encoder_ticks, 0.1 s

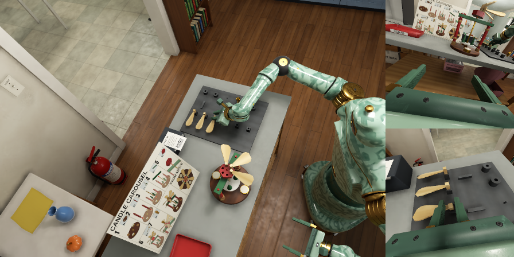R joints 121 38 -111 90 -154 88 59, 721 -296 68, 65 -37 -66, -44 -90 7, 23. L joints -51 62 35 144 -50 -7 -69, 432 289 17, 87 -47 -17, -47 -88 3, 110. Torso joints 181. Base. Camera 598 398 1263, 18 -46 -87, -98 1 -20
3429,2484,789,3074,301,3049,2724,23,1463,2756,2441,3683,1484,1968,1263,110,181,0,0,2048

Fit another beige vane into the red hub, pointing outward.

3429,2484,789,3075,301,3050,2724,0,1463,2756,2441,3683,1484,1968,1263,110,181,0,0,2048
